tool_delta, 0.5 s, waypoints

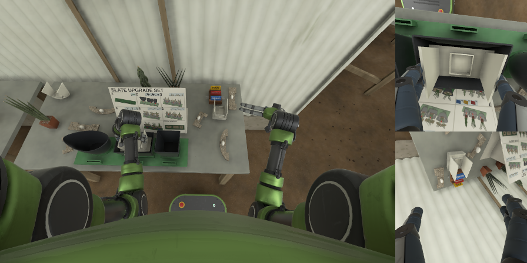R 281 705 466, -44 58 68, -89 -40 -22, 126, tips 0 -81 142, 12 80 143, -12 80 143. L -353 843 355, 0 100 0, -100 0 2, 126, tips 0 74 145, 12 -70 147, -12 -71 147. Base. Camera 997, 0 90 43, 100 0 0

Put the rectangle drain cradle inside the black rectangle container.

R500500500500500500499t500500500i500501500m500500500 L501500536499497499486t500490503i500512503m500505501 B500500500
